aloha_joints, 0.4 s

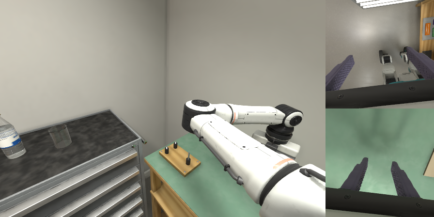R joints 89 18 95 107 92 87 -36, 184 -611 91, 1 1 -100, -100 -2 -1, 56. L joints 125 39 -99 102 -60 98 -117, 409 163 316, 0 0 -100, 0 -100 0, 128. Torso joints 404. Base. Head -40 25. Camera 141 -59 556, 70 -58 -42, -64 -77 0
[2.187, 0.674, -1.720, 1.773, -1.053, 1.710, -2.041, 1.00, 1.548, 0.313, 1.652, 1.867, 1.614, 1.515, -0.634, 0.44, 0.404, 0.000, 0.000, 0.000, -0.696, 0.437]

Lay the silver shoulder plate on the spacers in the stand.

[2.188, 0.673, -1.721, 1.773, -1.053, 1.711, -2.040, 1.00, 1.525, 0.635, 1.671, 1.836, 1.624, 1.508, -0.938, 0.44, 0.404, 0.000, 0.000, 0.000, -0.695, 0.437]
